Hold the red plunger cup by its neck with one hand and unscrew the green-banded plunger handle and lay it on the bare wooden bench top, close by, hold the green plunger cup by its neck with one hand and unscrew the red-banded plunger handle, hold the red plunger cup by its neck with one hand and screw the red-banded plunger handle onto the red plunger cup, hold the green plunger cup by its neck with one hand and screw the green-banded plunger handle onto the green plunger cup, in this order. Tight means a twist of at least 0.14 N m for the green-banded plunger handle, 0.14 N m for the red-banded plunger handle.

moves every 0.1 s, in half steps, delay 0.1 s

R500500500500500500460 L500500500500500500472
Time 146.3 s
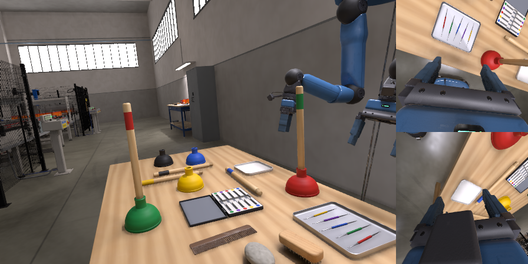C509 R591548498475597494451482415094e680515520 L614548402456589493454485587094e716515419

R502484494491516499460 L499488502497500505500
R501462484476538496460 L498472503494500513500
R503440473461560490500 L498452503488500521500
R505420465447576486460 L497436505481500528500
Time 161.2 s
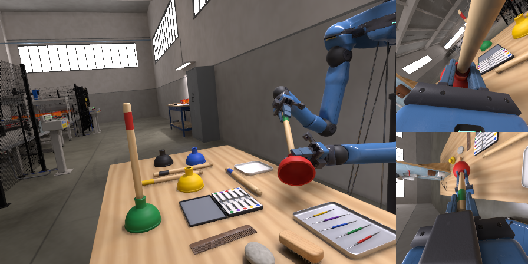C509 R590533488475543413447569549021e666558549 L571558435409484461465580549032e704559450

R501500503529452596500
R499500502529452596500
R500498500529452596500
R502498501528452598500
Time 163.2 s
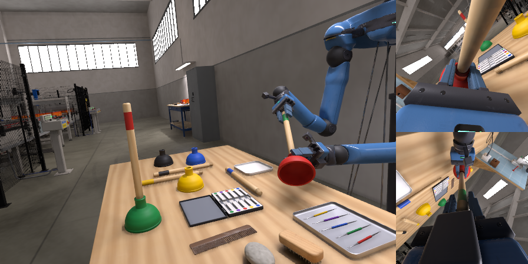C509 R590533489475543413554432451031e666558549 L571558435409484461465580549032e704559450

R500500500479538424500
R500500500474546407500
R500498500473548405500
R502500501472548402500
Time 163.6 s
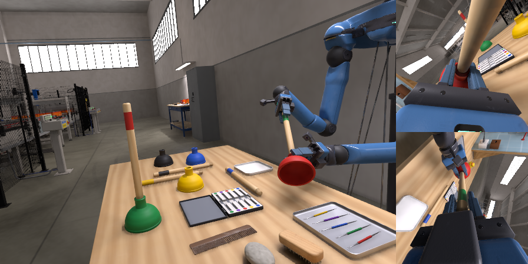C509 R590533489475543413503411455031e666558549 L571558435409484461465580549032e704559450

R502500501472548402500
R500500500473548405500
R500498500473548405500
R500498500472548402500
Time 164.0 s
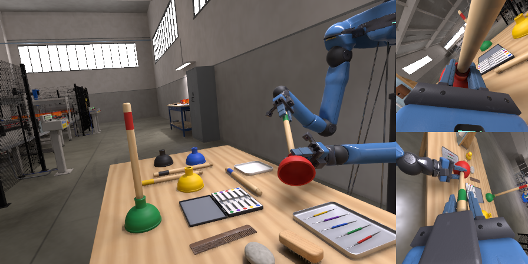C509 R590533489475543413423437491031e666558549 L571558435409484461465580549032e704559450

R500498500472548402500
R502500501473548405500
R502500501473548405500
R500500500471548404500
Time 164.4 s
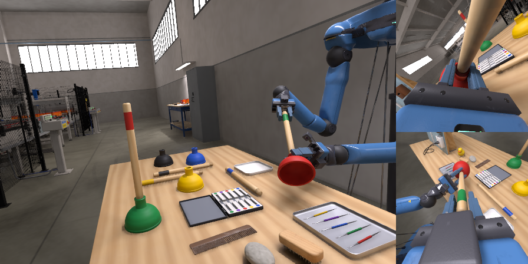C509 R590533489475543413405507531031e666558550 L571558435409484461465580549032e704559450

R500498500471548404500
R500498500474546403500
R500500500474546403500
R501500498471548404500
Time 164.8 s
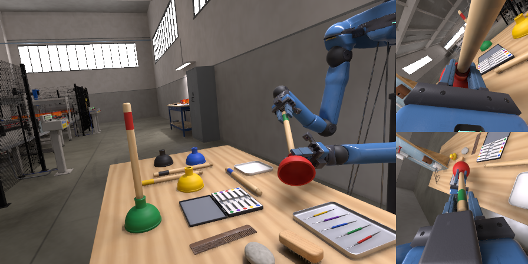C509 R590533489475543413443566549031e665558549 L571558435409484461465580549032e704559450

R503500499471548404500
R502498501474548403500
R502498501474548403500
R500500500473548405500
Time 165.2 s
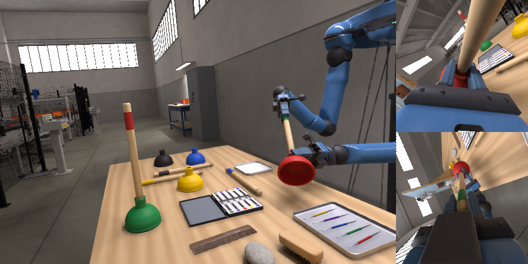C509 R590533489475543413531588535031e665558549 L572558435409484461465580549032e704559450

R500500500471548404500
R500500500471548404500
R502500501471548404500
R502498501474548403500
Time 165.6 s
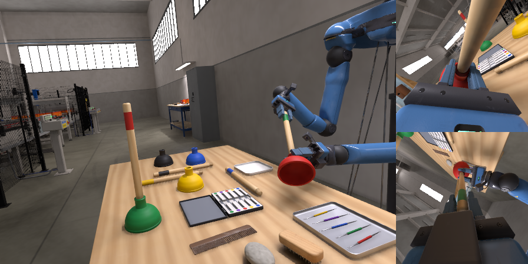C509 R590533489475543413585553502031e666558549 L571558435409484461465580549032e704559450

R500498500474548403500
R500500500473548405500
R500500500474544412469
R500498500484528444500
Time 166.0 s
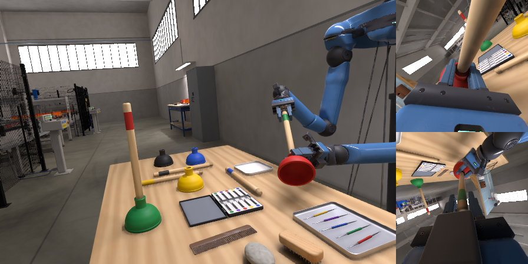C509 R590533489475543413591480464031e666558549 L571558435409484461465580549032e704559450

R500498500495510479500
hold
R502500501
hold
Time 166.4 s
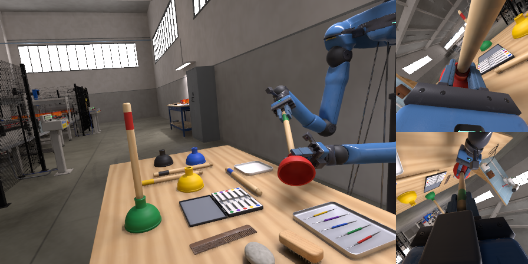C509 R590533489475543413578455456021e665558549 L571558435409484461465580549032e704559450

hold
hold
R500500500512480542500
R500500500523460582500
